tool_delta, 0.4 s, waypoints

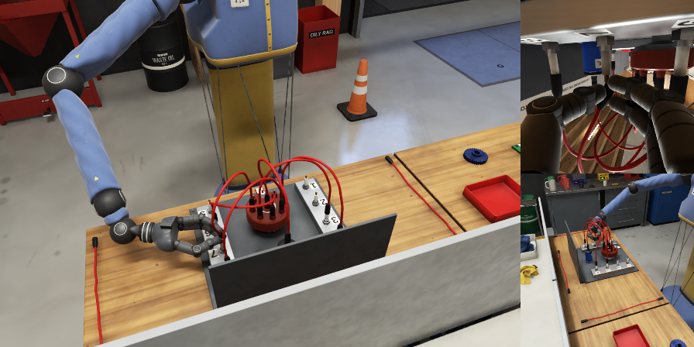R -168 888 714, 99 13 -1, 2 -10 99, 2, tips 0 -13 175, 15 10 177, -15 13 178. Base. Camera 1003, -3 67 74, 100 4 0

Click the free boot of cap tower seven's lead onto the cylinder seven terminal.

R475503497500500500498t500505498i500498499m500496499 B500500500
